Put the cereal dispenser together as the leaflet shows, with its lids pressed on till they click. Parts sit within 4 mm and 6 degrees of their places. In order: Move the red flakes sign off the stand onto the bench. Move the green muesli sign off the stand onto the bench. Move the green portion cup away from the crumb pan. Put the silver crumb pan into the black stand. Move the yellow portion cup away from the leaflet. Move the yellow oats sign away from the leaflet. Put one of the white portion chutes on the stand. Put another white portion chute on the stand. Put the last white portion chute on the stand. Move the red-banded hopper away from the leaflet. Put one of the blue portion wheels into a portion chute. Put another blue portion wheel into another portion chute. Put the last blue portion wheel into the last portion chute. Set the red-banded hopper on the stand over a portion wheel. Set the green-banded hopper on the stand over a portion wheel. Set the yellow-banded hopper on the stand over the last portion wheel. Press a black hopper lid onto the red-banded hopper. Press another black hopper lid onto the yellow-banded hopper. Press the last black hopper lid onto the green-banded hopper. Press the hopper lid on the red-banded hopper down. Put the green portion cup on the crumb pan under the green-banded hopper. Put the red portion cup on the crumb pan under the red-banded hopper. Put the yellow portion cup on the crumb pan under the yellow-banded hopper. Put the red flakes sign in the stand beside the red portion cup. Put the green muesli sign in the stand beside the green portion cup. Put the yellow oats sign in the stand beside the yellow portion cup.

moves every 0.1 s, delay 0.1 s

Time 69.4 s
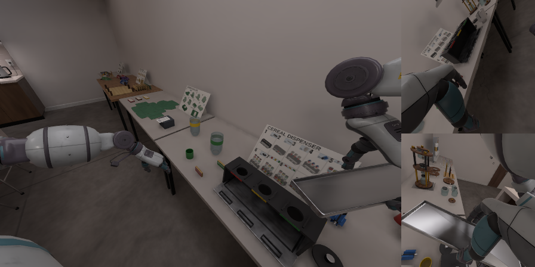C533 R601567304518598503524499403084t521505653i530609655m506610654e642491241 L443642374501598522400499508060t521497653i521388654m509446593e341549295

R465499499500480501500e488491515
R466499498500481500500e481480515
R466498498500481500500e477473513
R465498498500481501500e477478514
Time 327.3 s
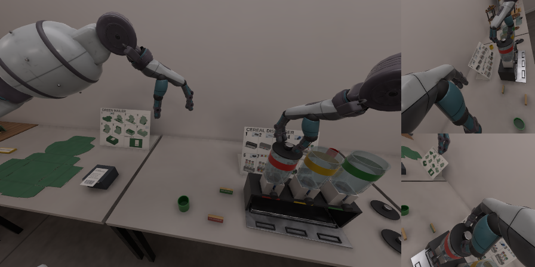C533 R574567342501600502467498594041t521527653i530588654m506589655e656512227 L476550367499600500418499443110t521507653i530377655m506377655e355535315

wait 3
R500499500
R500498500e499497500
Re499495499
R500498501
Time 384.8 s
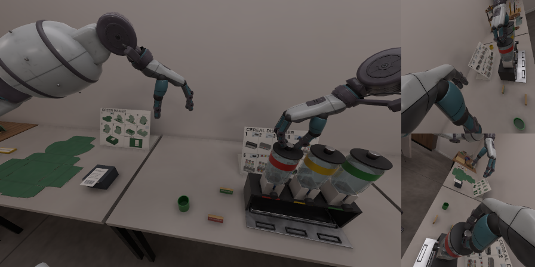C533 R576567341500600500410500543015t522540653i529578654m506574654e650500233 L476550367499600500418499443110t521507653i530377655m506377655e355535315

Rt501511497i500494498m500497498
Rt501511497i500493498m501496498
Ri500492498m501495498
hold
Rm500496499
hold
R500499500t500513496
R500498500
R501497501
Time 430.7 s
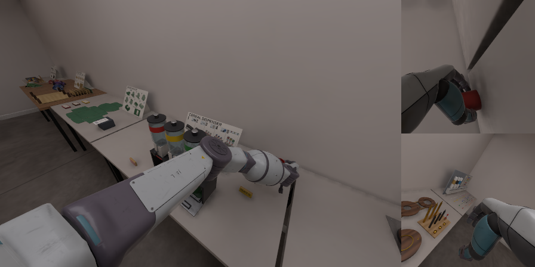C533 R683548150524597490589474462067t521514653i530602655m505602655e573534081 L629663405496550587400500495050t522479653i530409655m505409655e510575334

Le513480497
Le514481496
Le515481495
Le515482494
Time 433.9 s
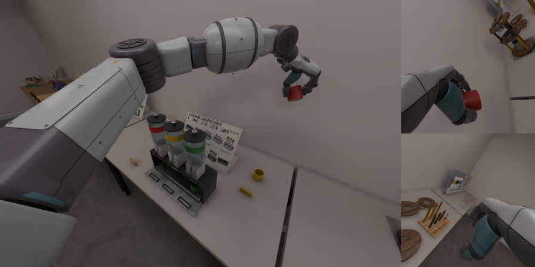C533 R683548150524597490589474462067t521514653i530602655m505602655e573534081 L603541399523591535403522509050t522479653i530409655m505409655e458511353

L450472492492508490500e448518505
L445481491492508490500e446524504
L442493491492508490500e444532502
L442502490493509490500e442537498
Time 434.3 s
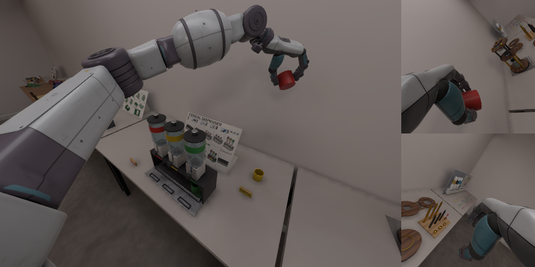C533 R683548150524597490589474463067t521514653i530602655m505602655e573534081 L584528395539589522408536516050t522479653i530409655m505409655e437518355

L442509490493509490500e444541495
L442510490494509489500e446542491
L442514489495508489500e449543488
L443513489495508490500e451540484
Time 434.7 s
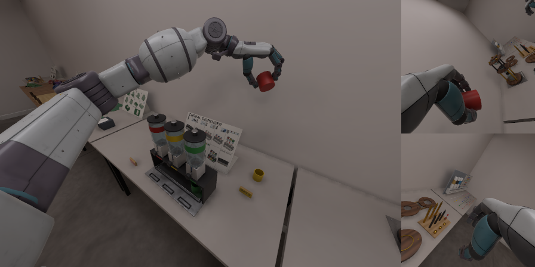C533 R683548150524597490589474463067t521514653i530602655m505602655e573534081 L557530389556582508419553524050t522479653i530409655m505409655e407538351

L443514489496508490500e454538481
L443514489497508490500e455535478
L443515488498507491500e457531476
L444515488499507491500e458526474
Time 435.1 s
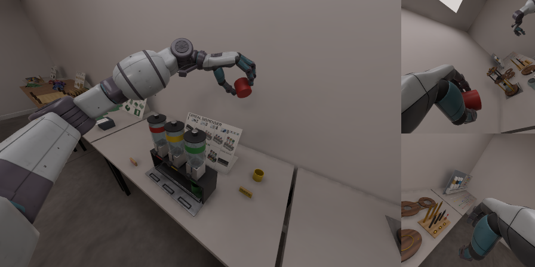C533 R683548150524597490589474463067t521514653i530602655m505602655e573534081 L537534385567574500429564529050t522479653i530409655m505409655e392549345

L443513488500507492500e459521471
L443514489500506492500e460516469
L444513488501505493500
L446515488502504494500
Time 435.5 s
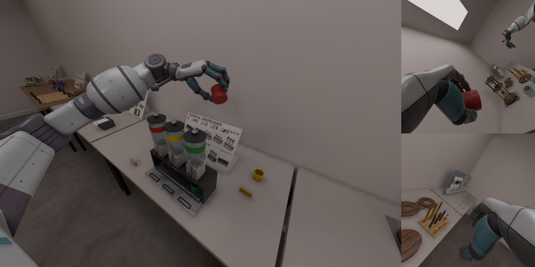C533 R683548150524597490589474462067t521514653i530602655m505602655e573534081 L510539379577564495442573536050t522479653i530409655m505409655e370559328

L454511489503503496500
L463509492502502497500
L468508493502502498500
L470509493502502498500e483503480
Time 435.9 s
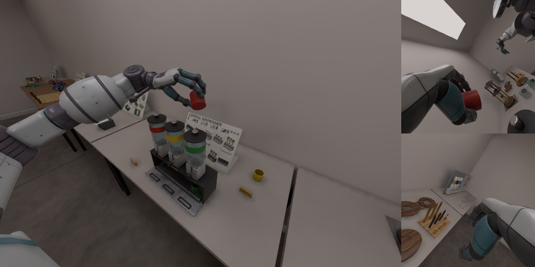C533 R683548150524597490589474462067t521514653i530602655m505602655e574534081 L492543374581559496448575541050t522479653i530409655m505409655e358559317

L471508493503501498500e486509481
L472508494503501499500e487511482
L472507494503501499500e488511482
L474508494503500499500e489510482
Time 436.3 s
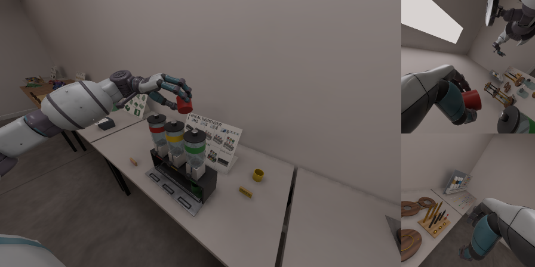C533 R683548150524597490589474463067t521514653i530602655m505602655e573534081 L482545372582557497450574545050t522479653i530409655m505409655e353562311

L476508495503500500500e489507482
L477509495502500500500e490505484
L478508495503500500500e490506483
L478509495503500500500e490505483
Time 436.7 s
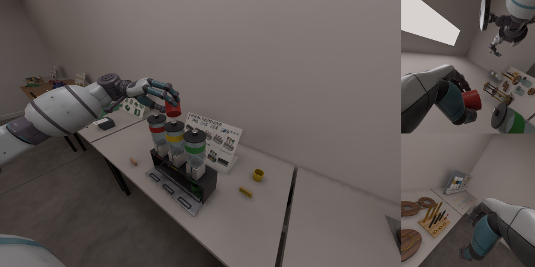C533 R683548150524597490589474462067t521514653i530602655m505602655e573534081 L471548370583556500451573548050t522479653i530409655m505409655e348564303

L478509496503499500500e491507483
L478512496503499501500e494514484
L479513495504499501500e497522484
L479513496504499501500e500529485
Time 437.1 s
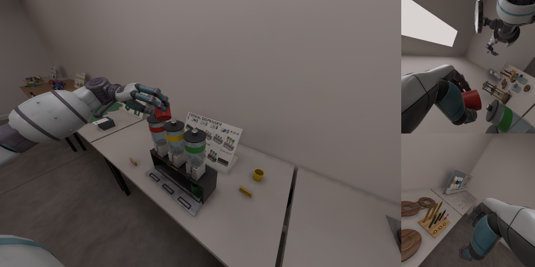C533 R683548150524597490589474463067t521514653i530602655m505602655e573534081 L462551368583556504450570551050t522479653i530409655m505409655e344568295

L478516496505498501500e504537485
L472525496507497502500e511555481
L466536495509496502500e519567477
L467545497511495503500e516558472
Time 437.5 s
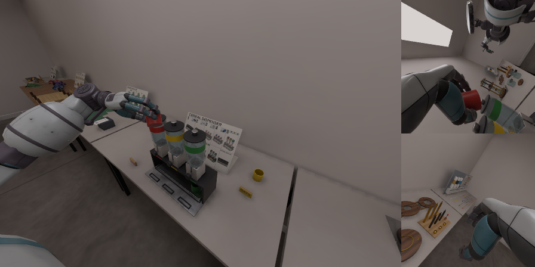C533 R683548150524597490589474463067t521514653i530602655m505602655e573534081 L452559366582556512447565555050t522479653i530409655m505409655e346585288

L472549499512494505500e509539469
L479552501511493507500e505528469
L484554503512492507500e504525468
L487555504512491507500e505524468
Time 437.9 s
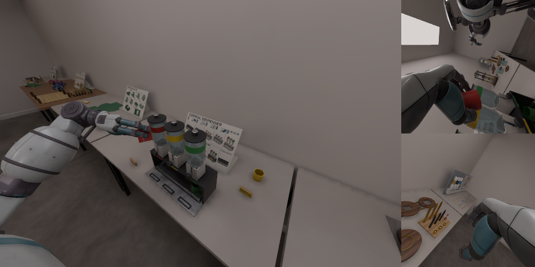C533 R683548150524597490589474462067t521514653i530602655m505602655e574534081 L439579366577557529439552559050t522479653i530409655m505409655e352606275

L489555504512491508500e507524467
L490555504512490509500e508522466
L490556504512489509500e509521465
L490556504512489509500e510521464
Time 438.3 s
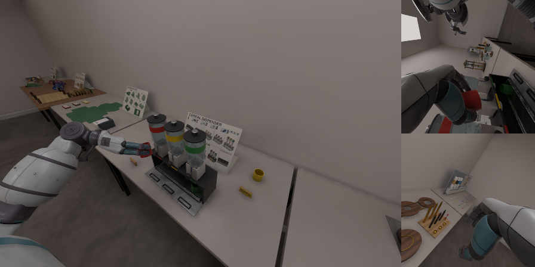C533 R683548150524597490589474462067t521514653i530602655m505602655e573534081 L434603369566557549427534558050t522479653i530409655m505409655e355616261

L491555505512489509500e512521466
L493556507511489509500e514520468
L495556509511489509500
L498554512510490508500
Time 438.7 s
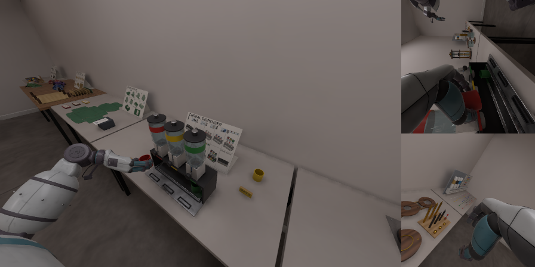C533 R683548150524597490589474462067t521514653i530602655m505602655e573534081 L429630373547554570414512549050t522479653i530409655m505409655e362628244

L503551516508491507500
L511539523505494505500
L517526527
L518514525
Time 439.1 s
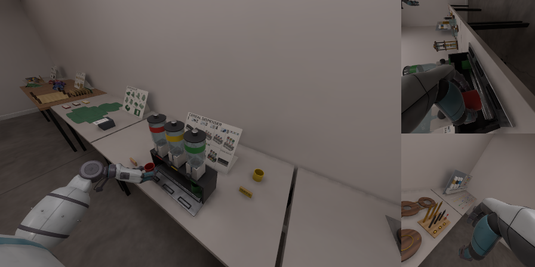C533 R683548150524597490589474462067t521514653i530602655m505602655e573534081 L430649381536549579409500541050t522479653i530409655m505409655e370634245

L515508519
L509503510
hold
hold
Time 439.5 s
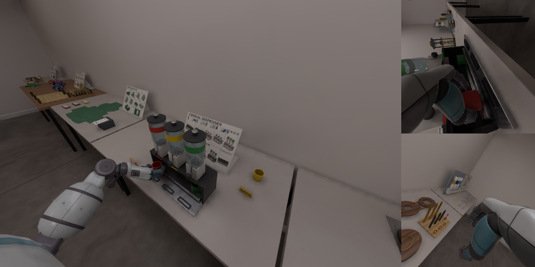C533 R683548150524597490589474463067t521514653i530602655m505602655e573534080 L435652387535550579409500540050t522479653i530409655m505409655e372635250

L500499500
hold
hold
hold
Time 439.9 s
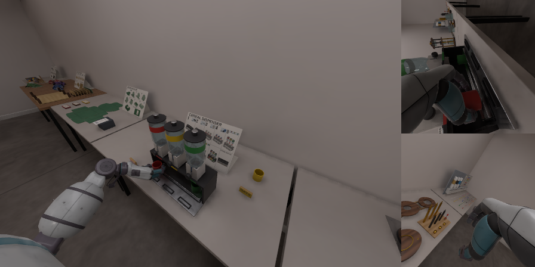C533 R683548150524597490589474462067t521514653i530602655m505602655e573534081 L435652387535550579409500540050t522479653i530409655m505409655e372635250

hold
L507501508
L513502516
L518503522499500501500
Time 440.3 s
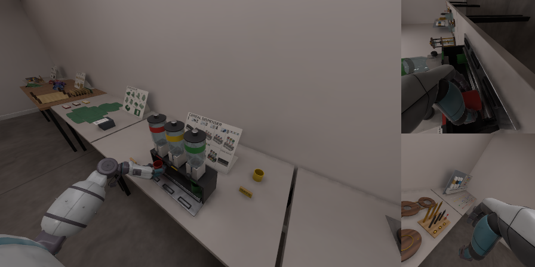C533 R683548150524597490589474462067t521514653i530602655m505602655e574534081 L438652390535549579409500541050t522479653i530409655m505409655e372636251

L519504523
L516504520499500501500
L511505513
L505505506
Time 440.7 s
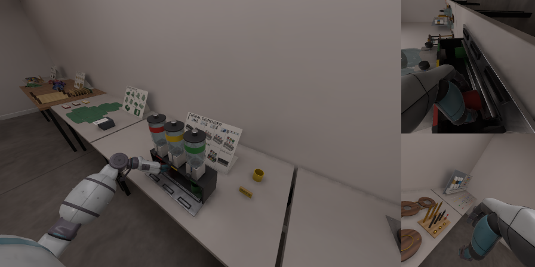C533 R683548150524597490589474462067t521514653i530602655m505602655e573534080 L445654398535551579409500541050t522479653i530409655m505409655e376636263

L501504501
L500504499
L500505499
L500506500
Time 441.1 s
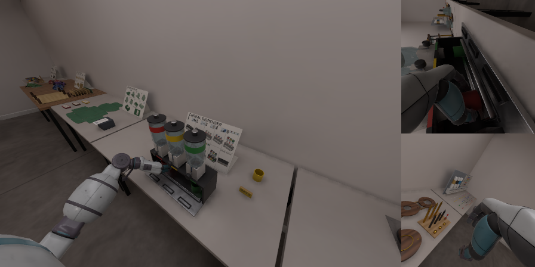C533 R683548150524597490589474462067t521514653i530602655m505602655e573534081 L445656399535551579409500541050t522479653i530409655m505409655e377637263

L500507500
L500506500
L500505500
hold
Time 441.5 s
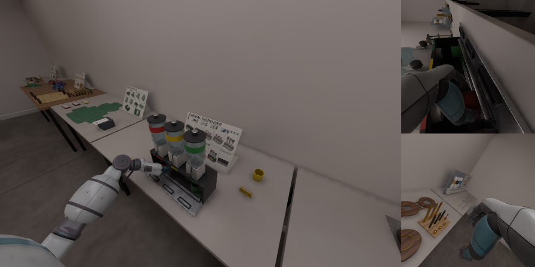C533 R683548150524597490589474462067t521514653i530602655m505602655e573534081 L445659399535551579409499541050t522479653i530409655m505409655e378637262

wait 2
Lt500492499i499505499m501503499
Lt501500500i500501500m500501500
Lt500501500i500499500m500499500
hold
Lt500501500i500499500m500498500
Li500499500
Lt500504500i500494500m500495500
Lt500507500i500490500m500491500
Lt500505500i500492500
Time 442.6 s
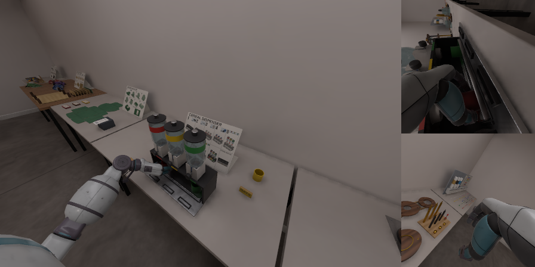C533 R683548150524597490589474462067t521514653i530602655m505602655e573534081 L445659399535551579409500541056t522482653i530406655m505406655e378638262

Lt500501500
hold
hold
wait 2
L494498492
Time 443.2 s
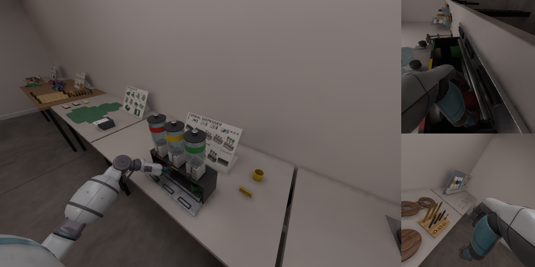C533 R683548150524597490589474462067t521514653i530602655m505602655e573534081 L445659399535551579409500541067t522486653i530399655m505398655e378638262

L487495483
L479491473
L473489466
L470488461
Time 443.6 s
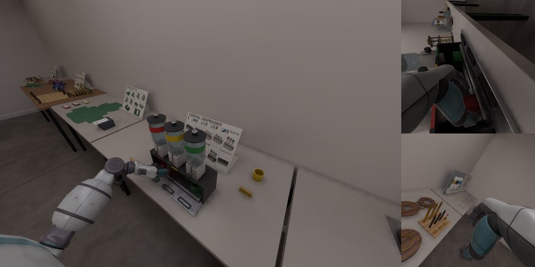C533 R683548150524597490589474462067t521514653i530602655m505602655e573534081 L437656388534551579408499540067t522486653i530399655m505398655e372636252

L470488460
L473489458
L477491458
L481494461
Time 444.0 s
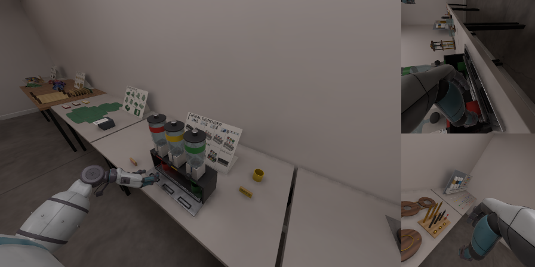C533 R683548150524597490589474463067t521514653i530602655m505602655e573534081 L427651373534551579409499540067t522486653i530399655m505398655e368633238

L485496467
L489497475
L493498483
L496500491
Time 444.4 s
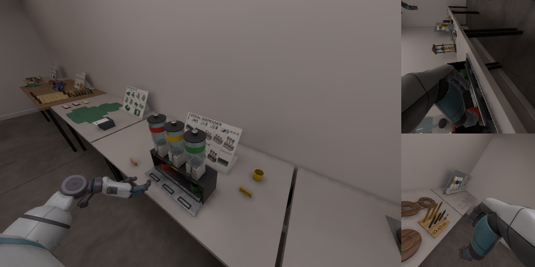C533 R683548150524597490589474462067t521514653i530602655m505602655e573534081 L421649360534551579408500540067t522486653i530399655m505398655e367631223

hold
hold
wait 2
B499503500
B498509500
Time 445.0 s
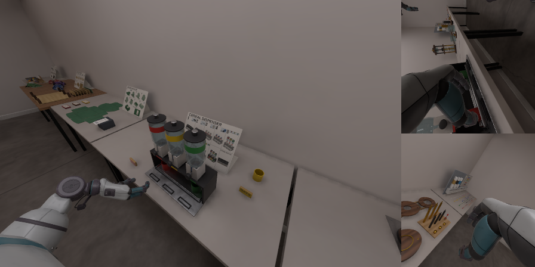C533 R683548150524597490589474462067t521514653i530602655m505602655e573534081 L420649359535551579409500541067t522486653i530399655m505398655e367630220

B497516499
B496521499
B496526499
B495531499
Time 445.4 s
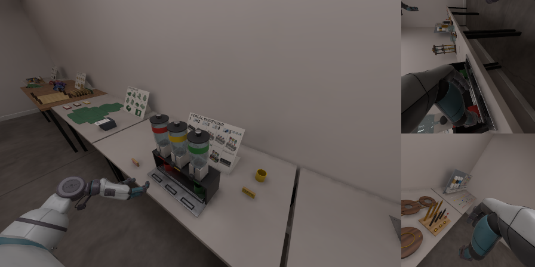C533 R683548150524597490589474462067t521514653i530602655m505602655e573534081 L420649359534551579409499540067t522486653i530399655m505398655e366630221

B494534499
B493535499
B493536499
B494536499
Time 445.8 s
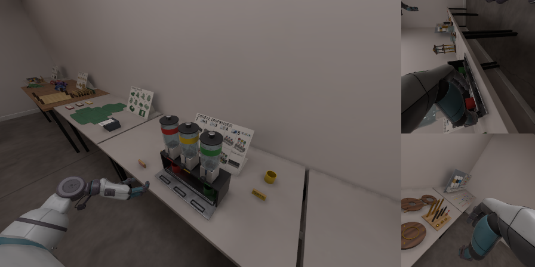C533 R683548150524597490589474462067t521514653i530602655m505602655e571534081 L420649359535551579409500541067t522486653i530399655m505398655e365630221

B494534499
B495530499
B495526499
B496521500
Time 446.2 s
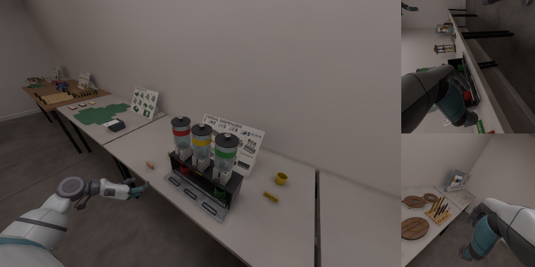C533 R683547150524597490589474463067t521514653i530602655m505602655e573534081 L421649359535551579409500541067t522486653i530399655m505398655e366630220

B497515500
B498509500
hold
hold
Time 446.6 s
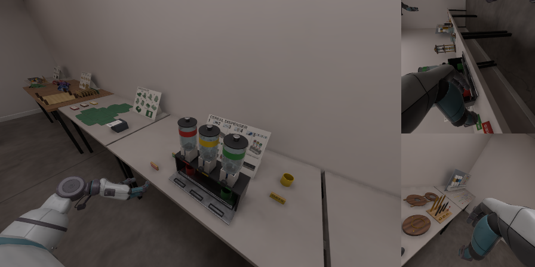C533 R683547150524597490589474463067t521514653i530602655m505602655e574534081 L421649359535551579409500541067t522486653i530399655m505398655e367630220

R503506511499498501500e512510502
R503510524499495501500t500497500i500504500m500504500e525520506
R503513538498492501500e531515509
R503516546496490502500t500497500e533502511
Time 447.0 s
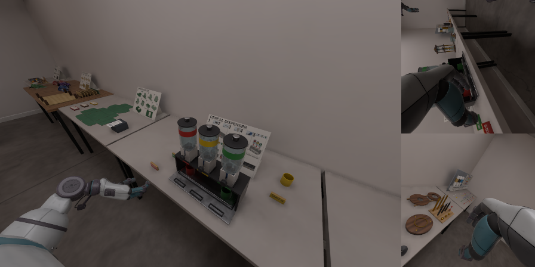C533 R683550155524597490590474466068t521513653i530602655m505602655e578538082 L420649359535551579409500541067t522486653i530399655m505398655e367630221

R503519552495488502500e535495513
R504519553495486502500e535494515
R504520553495485502500e535494516
R504519553495484502500e534492517
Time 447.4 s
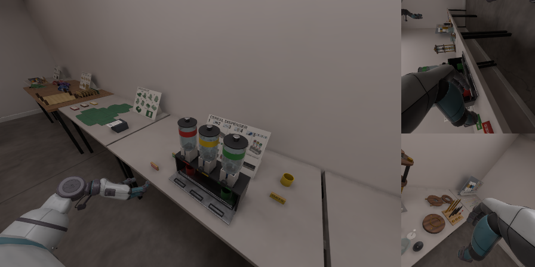C533 R685557176523596487595475483074t521511653i530605655m505605655e593537087 L420649359535551579409500541067t522486653i530399655m505398655e367630220

R504519553495483501500e531485517
R503520553495482501500e531488519
R502519552495482501500e532494520
R501518550494482500500e532498522
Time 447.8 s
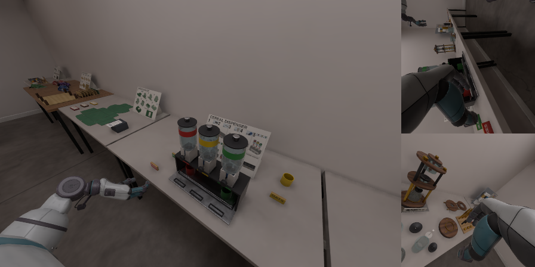C533 R686565198524596485597477509074t521511653i530605655m505605655e607532095 L420649359535551579409500540067t522486653i530399655m505398655e367630220

R501518548494481499500e529499522
R499518547494481499500e527500521
R498516546495482499500e526500521
R497516545495482499500e525501522
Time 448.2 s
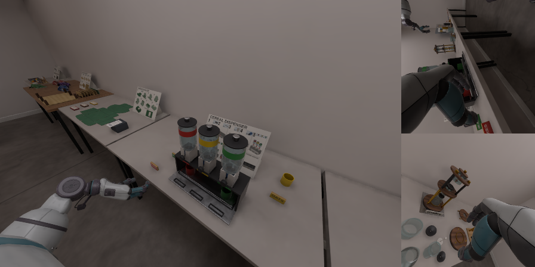C533 R686573219529594483591479536074t521511653i530605655m505605655e620531105 L420649359535551579409500540067t522486653i530399655m505398655e367630220

R496516544495481498500e523502522
R495516543495481497500
R494515542495481497500
R493516541495482497500
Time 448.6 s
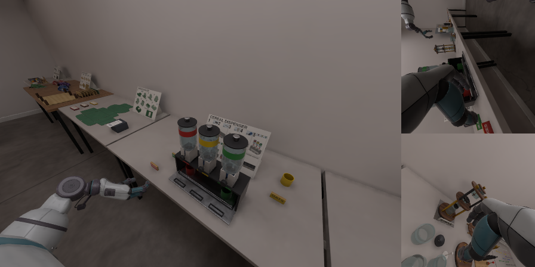C533 R685580238536592483577481561074t521511653i530605655m505605655e631532115 L420649359535551579409500540067t522486653i530399655m505398655e367630220

R492515541495482497500
R491515540495482496500
R491514540496481496500
R490515539496481496500e516509522
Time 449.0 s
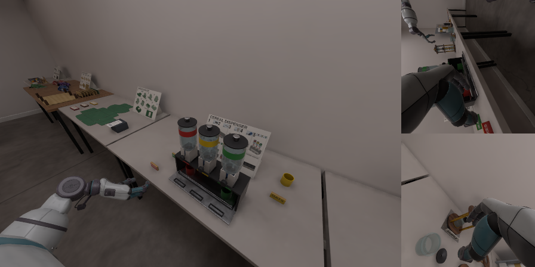C533 R682586255545588486557484580074t521511653i530605655m505605655e640533126 L420649359535551579409500540067t522486653i530399655m505398655e367630220

R490514538497482495500
R490514538497482495500
R489514538497481495500
R488515539497481494500
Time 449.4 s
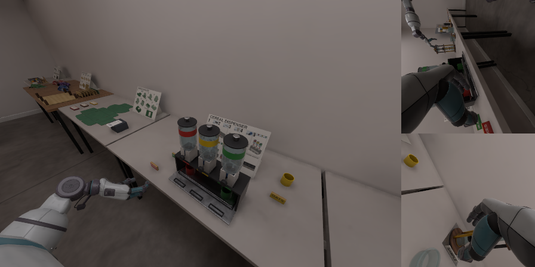C533 R678591272553584494533486593074t521511653i530605655m505605655e647536136 L420649359535551579409500540067t522486653i530399655m505398655e366630220

R488516538498482494500
R488516538498482494500
R487516537499482494500
R486516537499481494500
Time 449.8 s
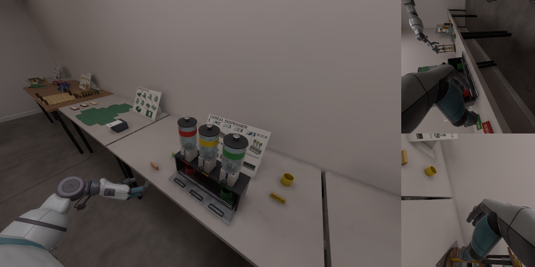C533 R673598289561579506505489599074t521511653i530605655m505605655e653539147 L420649359535551579409500540067t522486653i530399655m505398655e366630220

R485517537499481494500
R484516538500481494500
R483517538500482494500
R483518538501482494500
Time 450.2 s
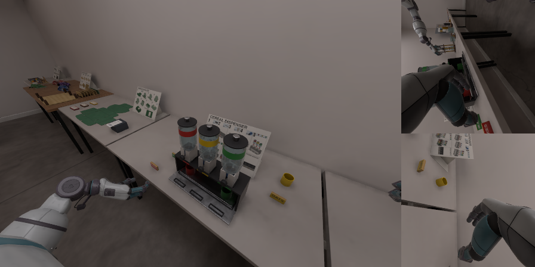C533 R667605306564574522477491597074t521511653i530606655m505605655e657544158 L420649359535551579409500540067t522486653i530399655m505398655e366630220

R481518538501481494500
R480519538501481494500e507510528
R478520539502482494500
R477520540503482494500
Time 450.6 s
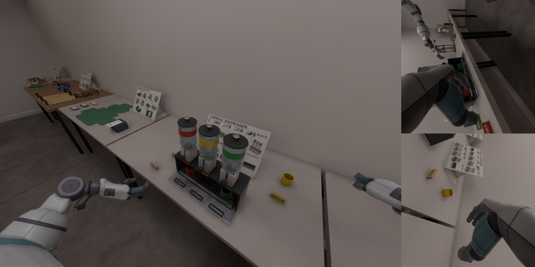C533 R657613325562566541449494586074t521511653i530606655m505605655e661551174 L420649359535551579409500540067t522486653i530399655m505398655e367630221

R475523540503482494500
R475522541503482494500
R475522541503482495500
R475522542503483495500
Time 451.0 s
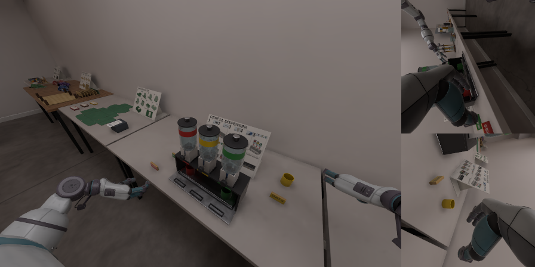C533 R648621341556560557430497572074t521511653i530606655m505605655e662557186 L420649359535551579409500540067t522486653i530399655m505398655e367630220

R474523542503484496500
R474523542503486497500
R475524541503487497500
R476525540503488497500
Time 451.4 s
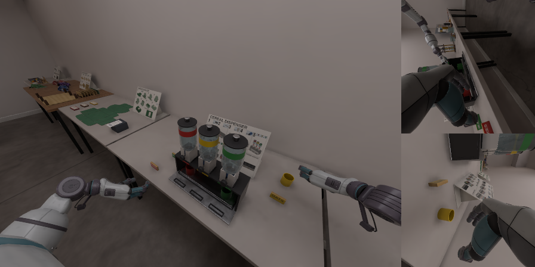C533 R637630359545554571416499554074t521511653i530606655m505605655e662561204 L420649359535551579409500540067t522486653i530399655m505398655e367630220

R479526534503491497500
R484526526502494498500
R491525513
R498520503
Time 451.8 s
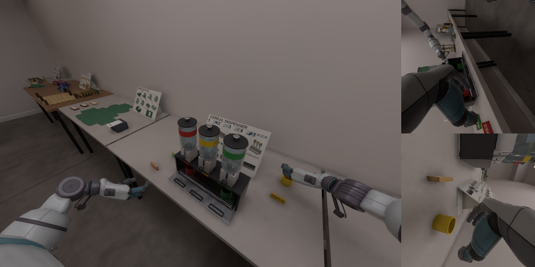C533 R627641374536550579409501541074t521511653i530606655m505605655e659566221 L420649359535551579409500540067t522486653i530399655m505398655e367630220

R500512498
R500503499
hold
hold
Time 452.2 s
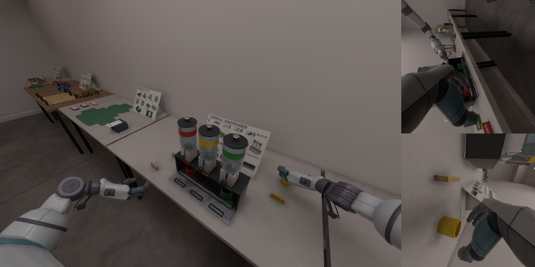C533 R627646376536549579409501541074t521511653i530606655m505605655e657571223 L420649359535551579409500541067t522486653i530399655m505398655e367630221

hold
hold
R497509499500499501500
R495518498
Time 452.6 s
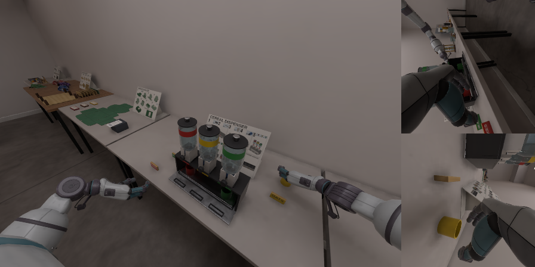C533 R627647376536549579409501541074t521511653i530606655m505605655e657571223 L420649359535551579409500541067t522486653i530399655m505398655e367630220

R496526498
R499526499
R499523499500500500500
R500517500
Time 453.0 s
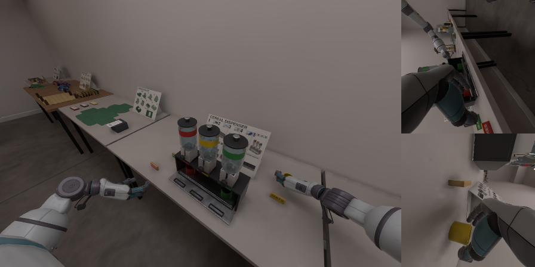C533 R625658375535550579408500540074t521511653i530606655m505605655e655579223 L420649359535551579409500541067t522486653i530399655m505398655e367630220

R500509500
R500503500
hold
hold
hold
